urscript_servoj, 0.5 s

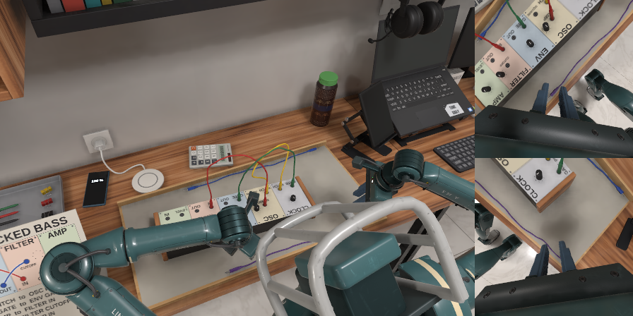R joints 102 83 -77 131 -81 88 -10, 368 -289 135, 34 16 -93, 84 -50 22, 21. L joints 118 39 -91 133 -82 77 37, 338 66 137, 32 -20 -93, -83 -53 -17, 21. Torso joints 191. Base. Camera -104 229 919, 66 -23 -71, -32 -95 0
servoj([1.7775, 1.4421, -1.3417, 2.2923, -1.4210, 1.5291, -0.1830]) # right
rq_move(206) # right
servoj([2.0594, 0.6808, -1.5882, 2.3293, -1.4387, 1.3425, 0.6543]) # left
rq_move(205) # left
set_torso([0.191])
set_base([0.000, 0.000, 0.0000])

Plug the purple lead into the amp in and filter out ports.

servoj([1.7884, 1.3263, -1.3615, 2.2264, -1.4760, 1.8275, -0.3777]) # right
servoj([2.0766, 0.5274, -1.6227, 2.1731, -1.2447, 1.5297, 0.4247]) # left
set_torso([0.193])
set_base([0.000, 0.000, -0.0001])
